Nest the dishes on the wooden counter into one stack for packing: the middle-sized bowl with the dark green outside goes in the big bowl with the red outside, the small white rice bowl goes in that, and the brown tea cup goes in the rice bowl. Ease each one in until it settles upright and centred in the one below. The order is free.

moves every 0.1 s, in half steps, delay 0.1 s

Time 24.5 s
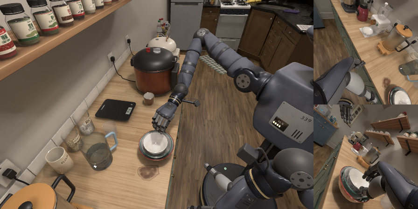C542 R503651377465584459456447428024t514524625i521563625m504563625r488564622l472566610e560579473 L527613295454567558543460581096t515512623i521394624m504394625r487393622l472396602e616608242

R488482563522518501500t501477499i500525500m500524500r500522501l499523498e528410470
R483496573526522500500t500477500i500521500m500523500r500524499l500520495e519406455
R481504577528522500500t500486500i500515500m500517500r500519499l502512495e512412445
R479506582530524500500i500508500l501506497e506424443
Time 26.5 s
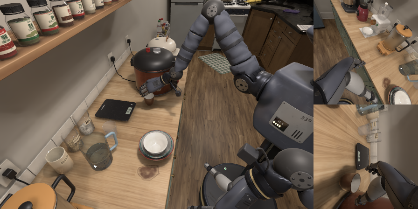C542 R487652449471577557411500454091t515494624i521600626m504600625r488600621l473597606e559544444 L527613295454567558543460581096t515512623i521394624m504394625r487393622l472396602e616608242

hold
Rt500499500i500501500r500499500
Rt500497500i501503500m501502500r500483499l500496502
Rt500495499i502505499m502504500r501453484l503467502
Rt500495499i503504499m502506500r502445459l507444481
Rr502462448l506451458
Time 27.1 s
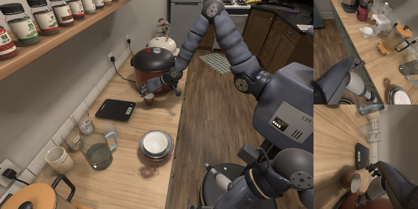C542 R487652449471577557411500454096t515491624i522603625m505602625r488578619l473587610e559543444 L527613295454567558543460581096t515512623i521394624m504394625r487393622l472396602e616608242

Rl504477456
Rl500498472
Rr500501497
R500502500t500506502i500496501m500496500r500500499l500501496
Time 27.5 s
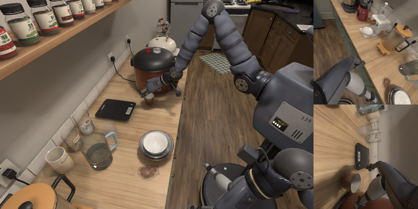C542 R487652449471577557411500454096t515488623i524604625m506606625r490540567l479538564e559543444 L527613295454567558543460581096t515512623i521394624m504394625r487393622l472396602e616608242

R498510504i500495501m500495500
R497520508t500505501r500500499e494520524
R493534513t500503501i500504499m501500500e491536541
R491544517t500511502i500502500m500496501r500501498l500500498
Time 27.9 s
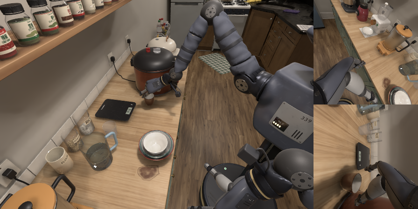C542 R486654450471577557411500454090t515494625i524596627m506602625r490540566l479539560e558546446 L527613295454567558543460581096t515512623i521394624m504394625r487393622l472396602e616608242

R491542517t500501500i500504499m500499500r500501500l500500499
R493534513t500507501i500499500m500495500r500500498l500500498
R495522508t500496498i500501499m500499499r500500501l501500501
R498512504t500499499i500499499m500496500
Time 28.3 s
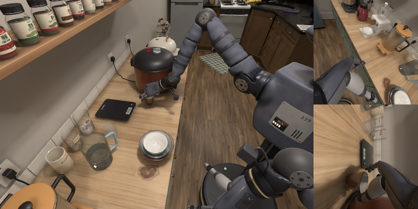C542 R484663453471577557411500454085t515499626i524599626m506599626r490541565l478539559e555554453 L527613295454567558543460581096t515512623i521394624m504394625r487393622l472396602e616608242

R500506502i500498499m500498500
Ri500497500
Rt500510501i500497501m500495500r500500499l500500499
Rt500499500i501500500m500500499r500499500l500499500
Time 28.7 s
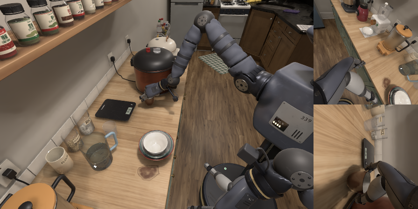C542 R484665454471577557411500454083t515498625i524597626m506596626r490541566l479539560e554556454 L527613295454567558543460581096t515512623i521394624m504394625r487393622l472396602e616608242

Rt500506501i500497500m500497500r500500499l500500499
Rt500500499i500498499m500495500r500500501l500500501
Rt500500499i500497499m500495500
Rt500499499i500496500m500495500
